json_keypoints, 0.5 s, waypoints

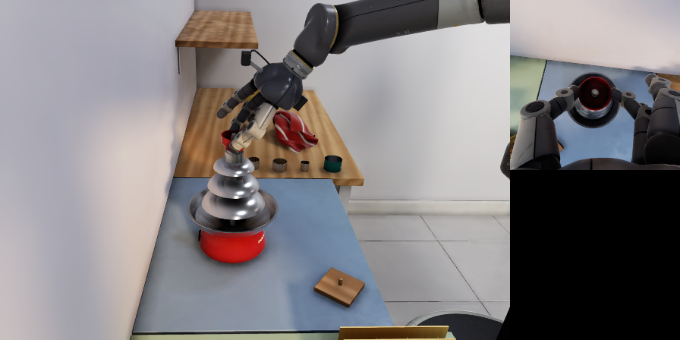R 792 0 281, 62 5 -79, 9 -100 1, 50, tips 0 -38 175, 30 95 176, 0 35 177, -30 95 176. Base. Camera 783 826 628, -3 -89 -46, -100 2 4
{"arm": {"points": [718.6, -6.1, 375.2, 789.2, 34.8, 280.5, 795.8, -35.1, 281.2], "thumb": [0.0, -38.3, 175.5], "index": [30.3, 94.7, 176.0], "middle": [0.0, 35.2, 177.4], "ring": [-30.3, 95.0, 175.9]}, "base": [0.0, 0.0, 0.000]}

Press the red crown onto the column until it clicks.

{"arm": {"points": [718.2, -6.4, 367.4, 789.6, 27.1, 272.8, 794.8, -27.9, 273.4], "thumb": [0.0, -29.2, 173.4], "index": [30.3, 95.5, 175.9], "middle": [0.0, 21.2, 174.4], "ring": [-30.3, 94.8, 176.0]}}
